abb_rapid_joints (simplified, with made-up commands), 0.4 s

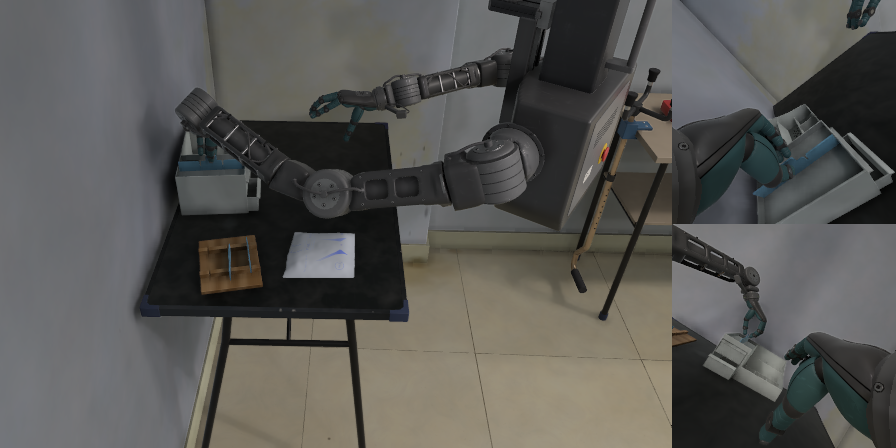R joints 67 42 -79 112 13 -30 65, 585 17 926, 46 44 -77, 61 48 63, 96, tips 15 -12 123, 21 106 124, 4 106 125, -13 107 122. L joints 67 26 -23 48 64 -80 -51, 737 316 927, 11 -2 -99, -63 77 -9, 12, tips 15 -32 124, 20 -59 125, 5 -59 125, -13 -55 122. Torso joints 234. Base. Camera -271 1228 1737, 45 -65 -61, -82 -58 2
T_ROB_R: MoveAbsJ [66.9,42.4,-79.3,111.9,13.1,-30.2,64.9], v10, fine, tool0;
T_ROB_R: g_MoveTo 96.0;
T_ROB_R: Set_thumb [14.9,-12.0,123.1];
T_ROB_R: Set_index [21.1,105.7,124.2];
T_ROB_R: Set_middle [4.0,106.3,125.3];
T_ROB_R: Set_ring [-12.5,106.7,121.6];
T_ROB_L: MoveAbsJ [66.6,26.2,-22.8,48.3,63.5,-80.3,-51.1], v10, fine, tool0;
T_ROB_L: g_MoveTo 11.8;
T_ROB_L: Set_thumb [15.2,-32.4,123.7];
T_ROB_L: Set_index [19.7,-59.3,124.9];
T_ROB_L: Set_middle [4.6,-59.2,124.8];
T_ROB_L: Set_ring [-12.6,-54.9,121.8];
Set_torso [234.1];
Set_base [0.0,0.0,0.0];

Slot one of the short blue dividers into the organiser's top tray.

T_ROB_L: MoveAbsJ [68.5,26.1,-22.8,48.3,63.4,-81.9,-50.1], v60, fine, tool0;
T_ROB_L: g_MoveTo 18.9;
T_ROB_L: Set_thumb [15.2,-29.5,123.8];
T_ROB_L: Set_index [20.7,-64.2,124.9];
T_ROB_L: Set_middle [4.6,-63.4,125.0];
T_ROB_L: Set_ring [-12.5,-63.6,121.8];
Set_base [-0.2,0.2,0.0];
